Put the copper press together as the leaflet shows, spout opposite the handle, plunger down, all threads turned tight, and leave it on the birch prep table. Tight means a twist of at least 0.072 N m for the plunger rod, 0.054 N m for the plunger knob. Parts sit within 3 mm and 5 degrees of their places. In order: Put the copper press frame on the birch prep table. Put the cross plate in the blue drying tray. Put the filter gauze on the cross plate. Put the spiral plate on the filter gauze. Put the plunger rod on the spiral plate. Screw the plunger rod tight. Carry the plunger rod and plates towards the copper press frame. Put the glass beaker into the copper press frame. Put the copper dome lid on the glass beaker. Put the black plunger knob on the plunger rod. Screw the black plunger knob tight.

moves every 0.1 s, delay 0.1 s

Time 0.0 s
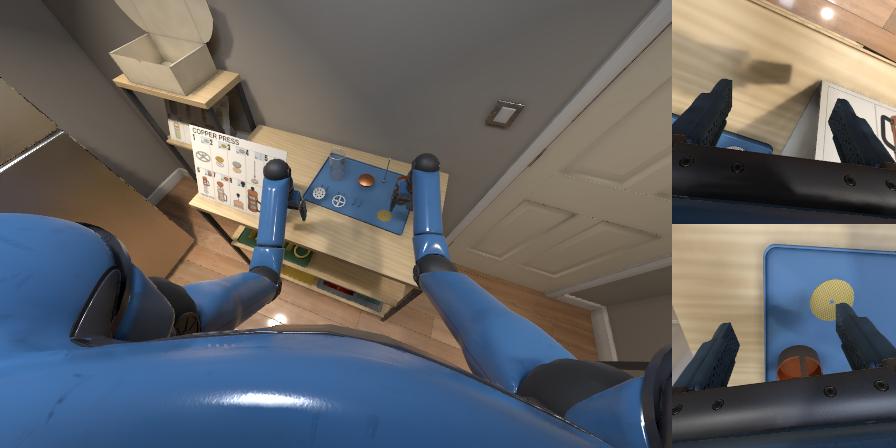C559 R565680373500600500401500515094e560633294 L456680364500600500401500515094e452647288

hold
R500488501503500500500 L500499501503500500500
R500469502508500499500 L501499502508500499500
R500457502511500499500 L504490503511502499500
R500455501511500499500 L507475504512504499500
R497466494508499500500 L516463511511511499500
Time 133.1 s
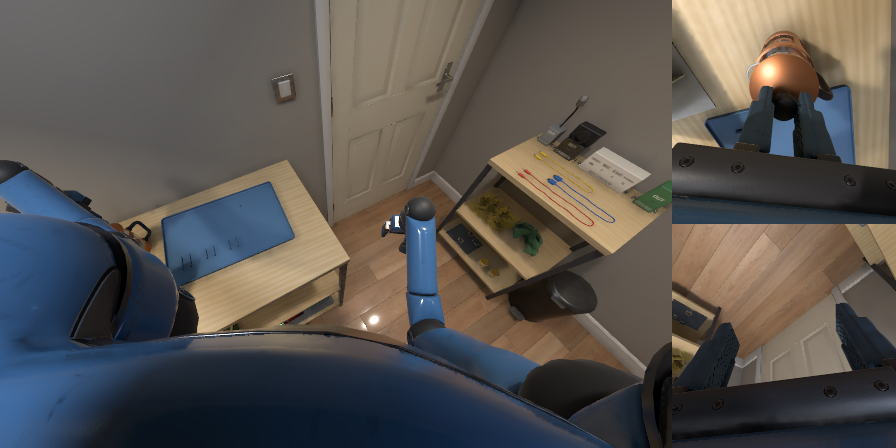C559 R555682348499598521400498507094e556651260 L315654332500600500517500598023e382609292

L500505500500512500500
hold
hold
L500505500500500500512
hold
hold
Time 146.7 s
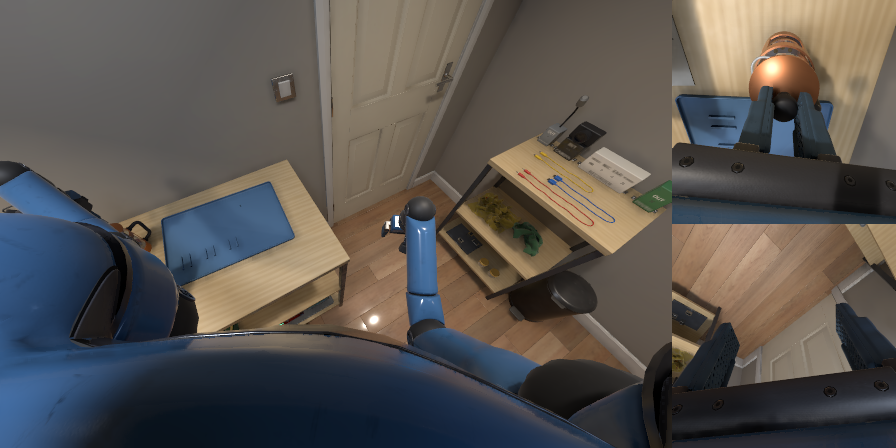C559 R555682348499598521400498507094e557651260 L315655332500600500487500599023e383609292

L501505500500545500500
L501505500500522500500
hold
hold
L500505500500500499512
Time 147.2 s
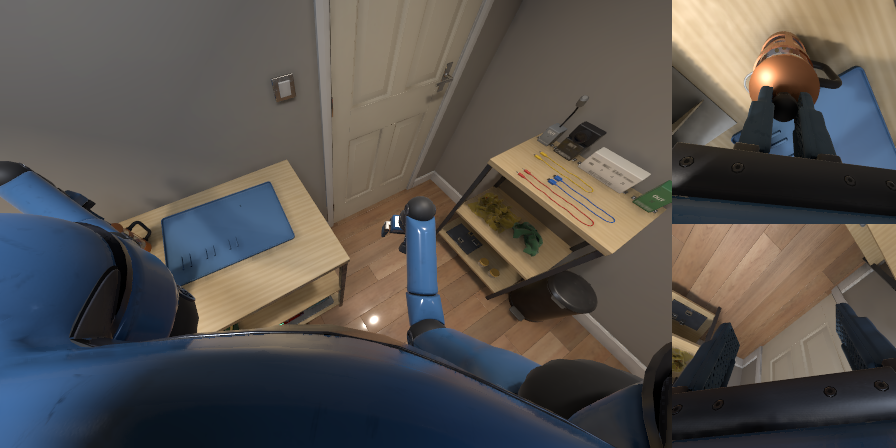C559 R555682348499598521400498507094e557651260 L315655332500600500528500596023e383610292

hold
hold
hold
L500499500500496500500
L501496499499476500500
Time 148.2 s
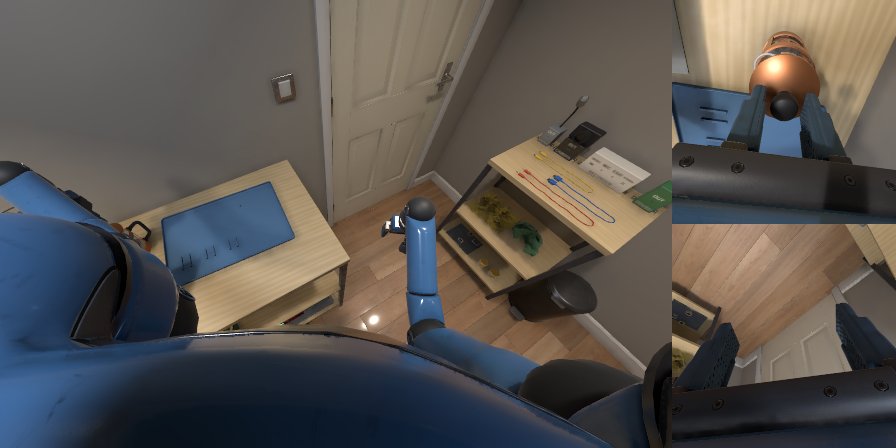C559 R555682348499598520400498507094e557651260 L315655332500600500437500577035e383610292

L500500500500445500500
L500500500499446500500
L500499500499446500500
L500499500500446500500
L500500500500445500500
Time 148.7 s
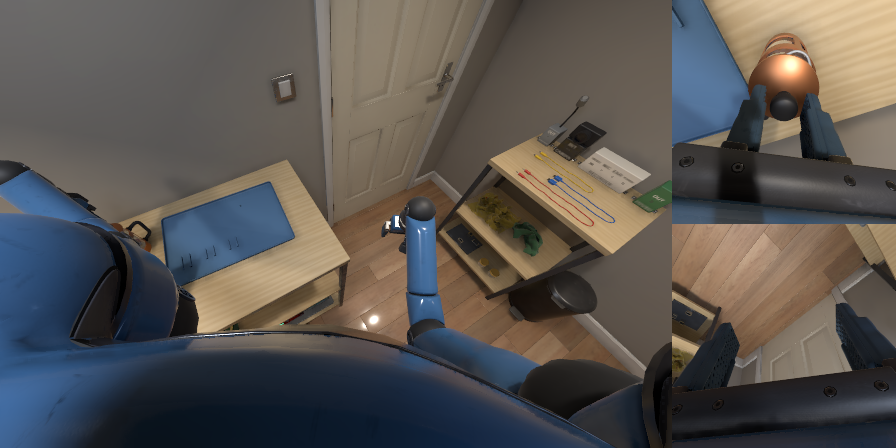C559 R555682348499598520400498507094e557651260 L315655332501600500401500484035e383609292

L500500499500445500500
L500499499500446500500
L500500499500446500500
L500500500499445500500
L500500500499445500500
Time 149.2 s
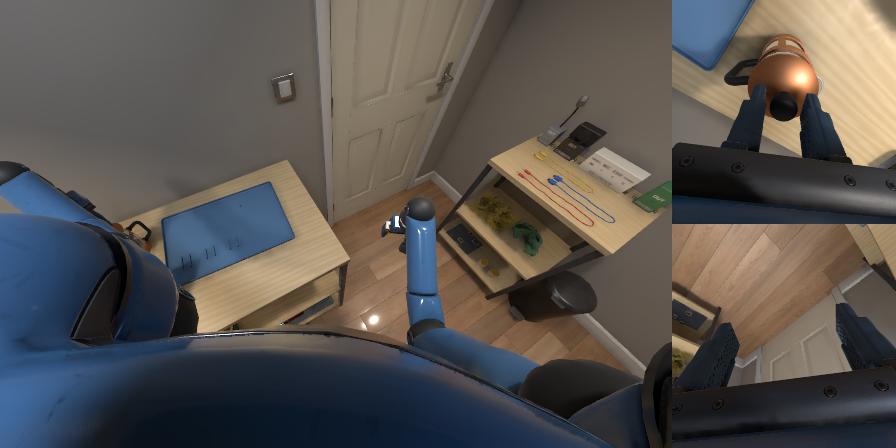C559 R555682348499598520400498507094e557651260 L315655332501600500464500407035e383609292

L500499500500446500500
L500500500500446500500
L500500500500445500500
L500499500500445500500
L501499500500446500500
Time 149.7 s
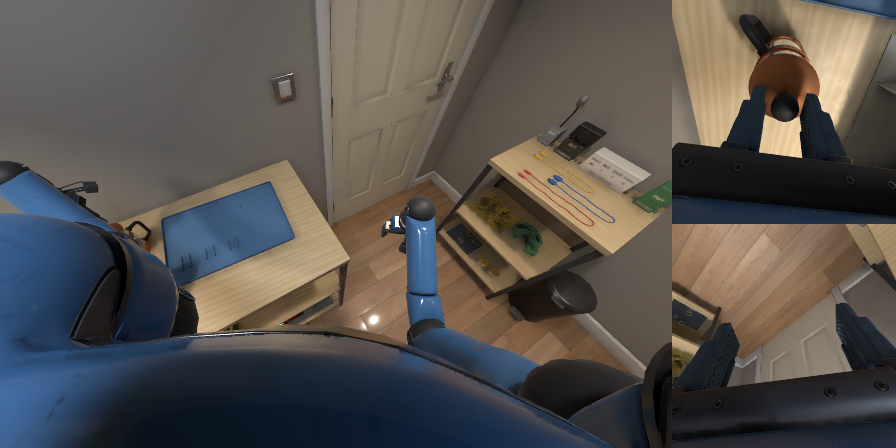C559 R555682348499598520400498507094e557651260 L315655332501600500563499422035e383609292

L501500500500446500500
L500500500499445500500
L500500500499445500500
L500499500500446501500
L500500499500450501465
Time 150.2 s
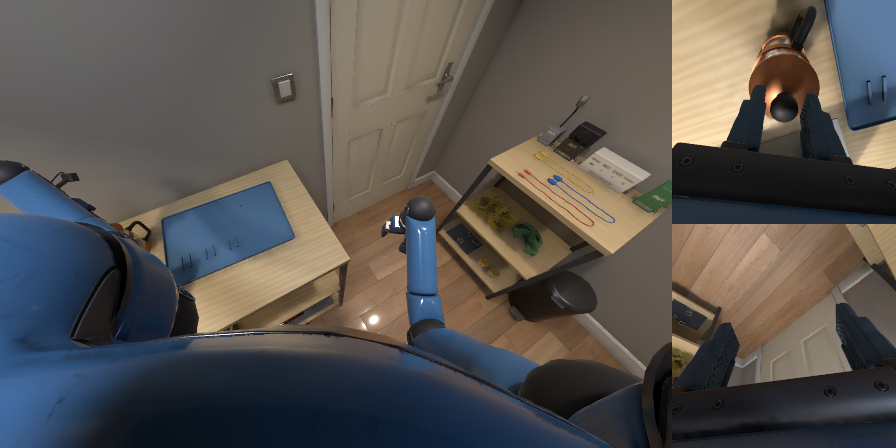C559 R555682348499598520400498507094e557651260 L315655332501600500599499515035e383609292

L500500499500469500500
L500500500500489500500
L500499500500498500500
hold
hold
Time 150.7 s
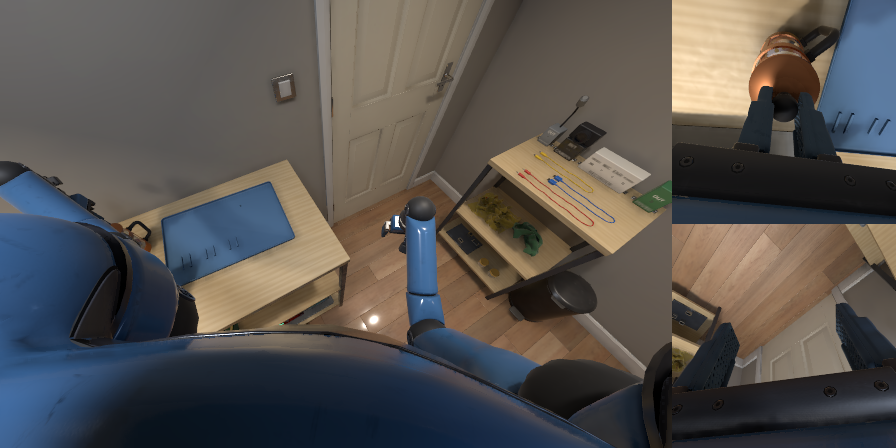C559 R555682348499598520400498507094e557651260 L315655332501600500591499542023e383609292

L500500500500504500500
L500502500500523500500
L501504500500544500500
L501504500500553500500
L500504500500555499500
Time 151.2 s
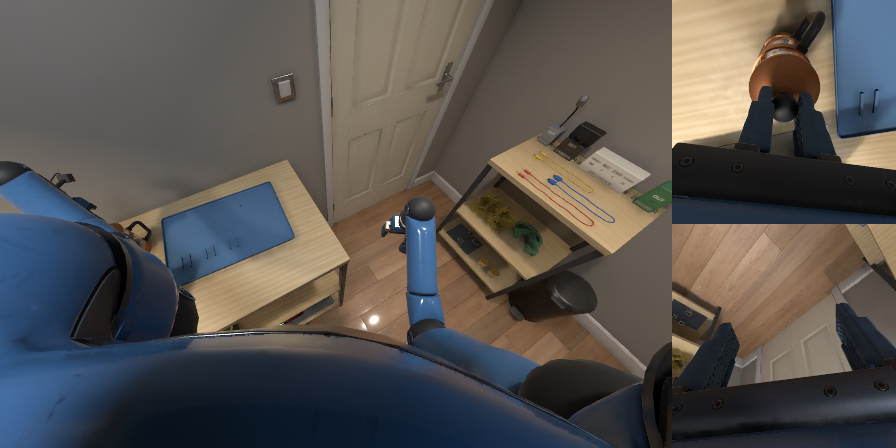C559 R555682348499598521400498507094e556651260 L315655332500600500599500488023e383610292

L500504500500555499500
L500504500500555499500
L500504500500555500500
L501504500500555500500
L501504500500555499500
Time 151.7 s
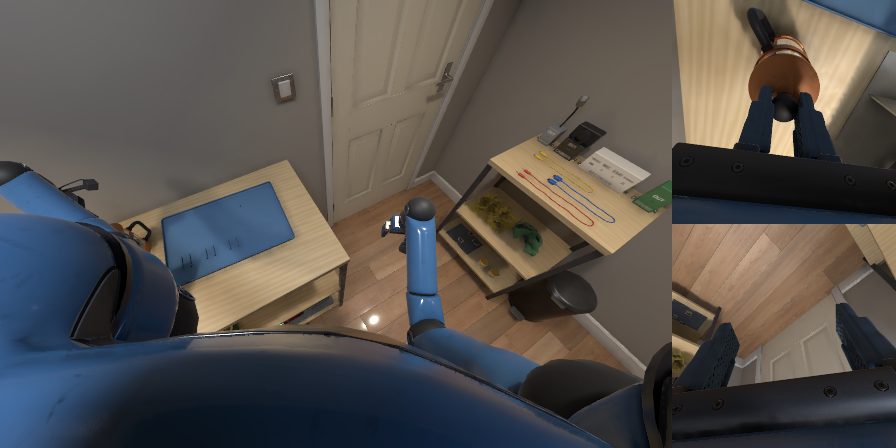C559 R555683348499598521400498507094e557651260 L315655332500600500540500408023e383610292

L500504500500555499500
L500505500500555499500
L501506500500555499500
L501507499500555499500
L501509499500555499500
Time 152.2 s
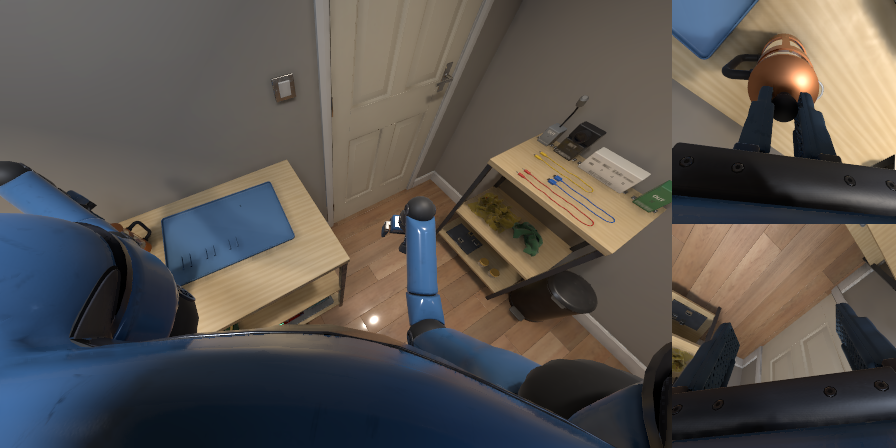C559 R555683348499598521400498507094e556651260 L315655332500600500441500420023e383609293

L501510500500555499500
L501510500500555499500
L501511500500555499500
L501511500500555499500
L501511499499555499500
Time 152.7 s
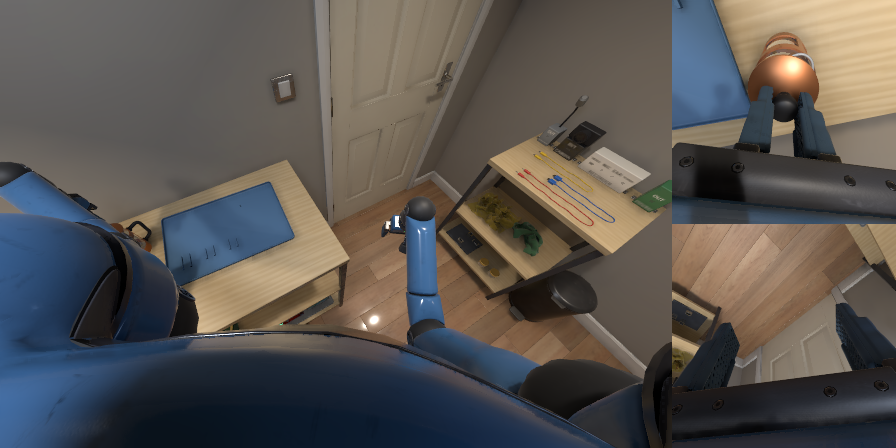C559 R555683348499598521400498507094e556651261 L315655332499600501401499510023e383610293

L501511499499555499500
L501511500499555499500
L501511500499556499500
L501511499499556499500
L501511499499555499500
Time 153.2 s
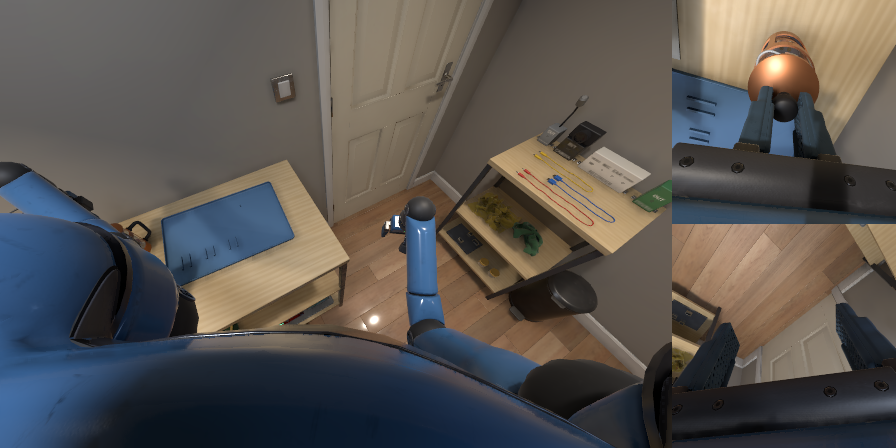C559 R555683348499598521400498507094e556651260 L315655332499600500459499591023e383610293

L501511499499555499500
L500511499499551499500
L500511499499532499500
L500511499499512499500
hold
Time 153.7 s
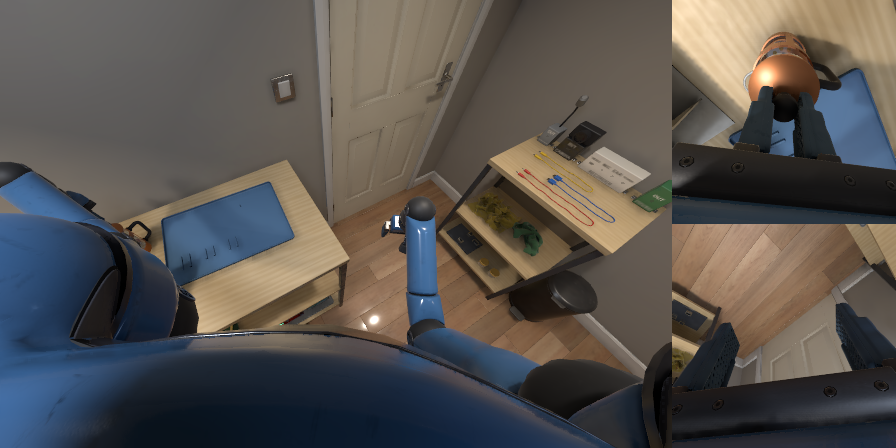C559 R555683348499598521400498507094e556651261 L314655332499600500528500596023e382610293

hold
L501511499499500499512
hold
hold
hold
L499506500500500499500
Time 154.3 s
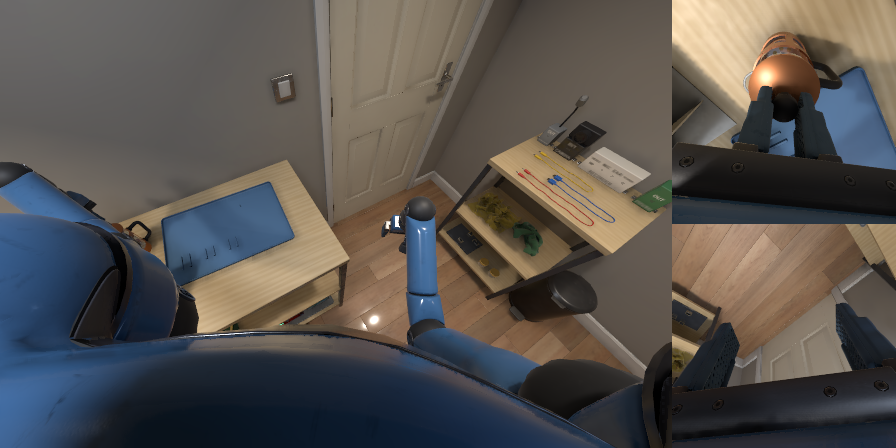C559 R555682348499598520400498507094e557651260 L315658332500600500528500596035e383611292

hold
L501496499
L501485499
L500472500500499500540
L495462498500493500540
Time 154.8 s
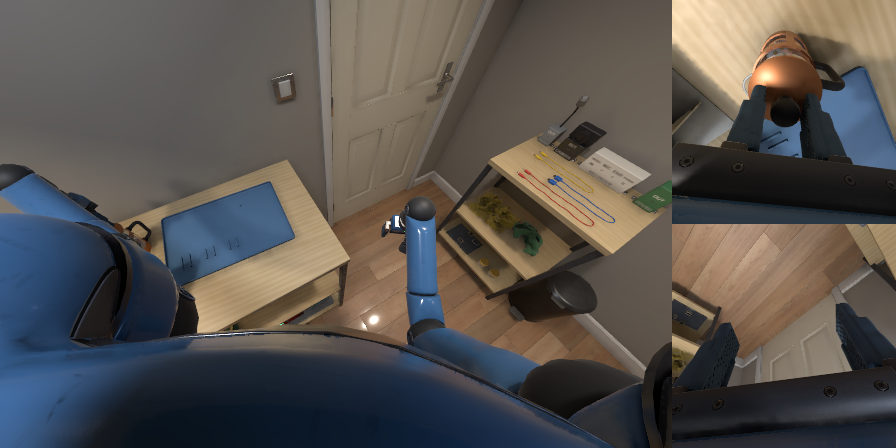C559 R555682348499598521400498507094e557651260 L315654331501600500528500596035e383609292

L490460495500486500540
L484468492500478500540
L481480489500472500537
L479489488499469500500
L479494489499469500500
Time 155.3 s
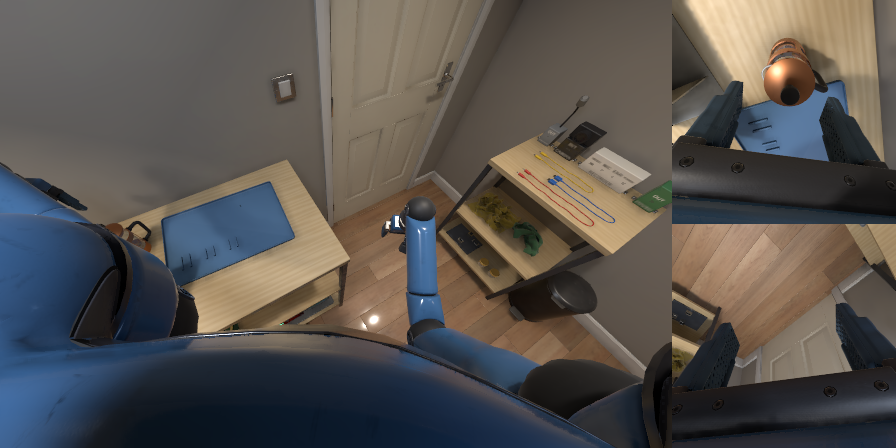C559 R555682348499598520400498507094e557651260 L308638327501600500490500600078e376597291

L481496490500471500500
L484498491500475500500
L490499494500485500500
hold
hold
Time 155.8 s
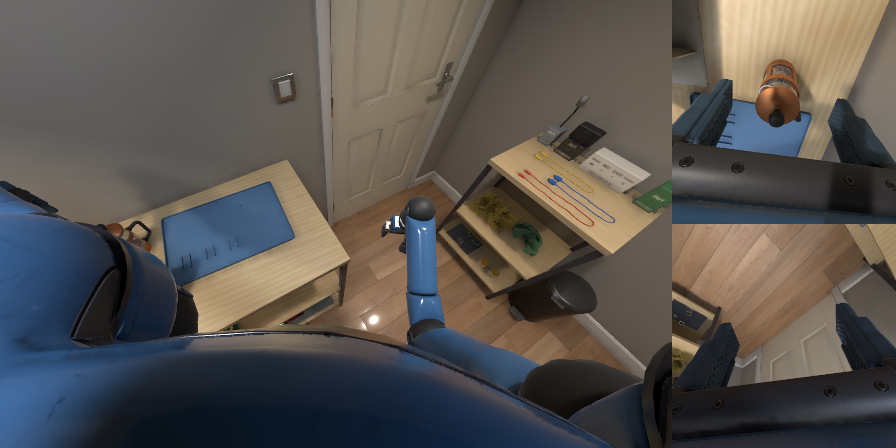C559 R555682348499598520400498507094e557651260 L300636323501600500450501586094e371588290

R500500500
hold
hold
L500500500
hold
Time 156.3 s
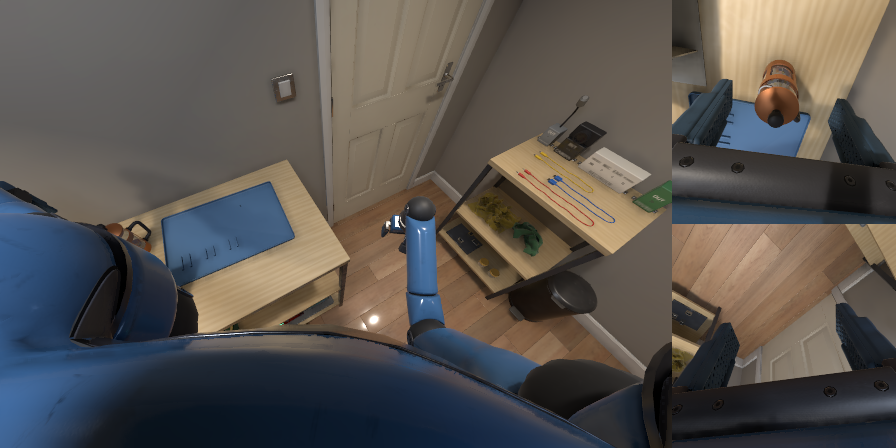C559 R555682348499598520400498507094e557651260 L300636323501600500450501587094e371588290

hold
hold
hold
hold
hold
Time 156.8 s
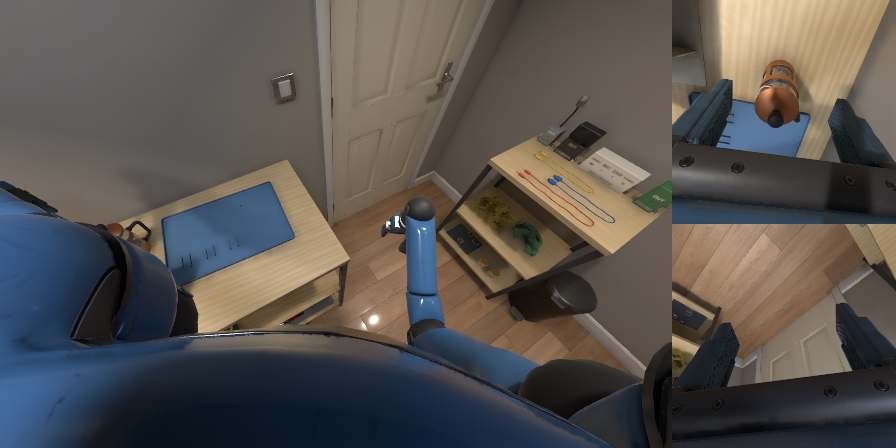C559 R555682348499598520400498507094e557651260 L300636323501600500450501587094e371588290

done
